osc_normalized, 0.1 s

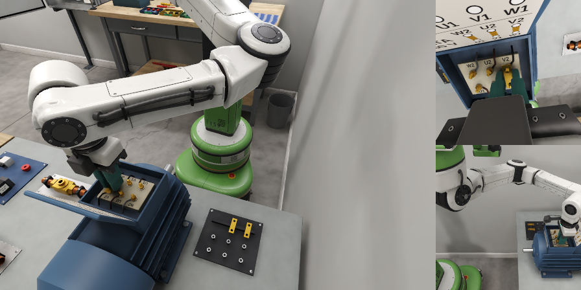R 752 77 255, 0 0 -100, 10 -100 0, 14. Base. Camera 928 402 664, -64 -27 -71, -39 92 0

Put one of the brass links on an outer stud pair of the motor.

[0.000, 0.000, 0.000, 0.000, 0.000, 0.000, 0.39, 0.000, 0.000, 0.000]
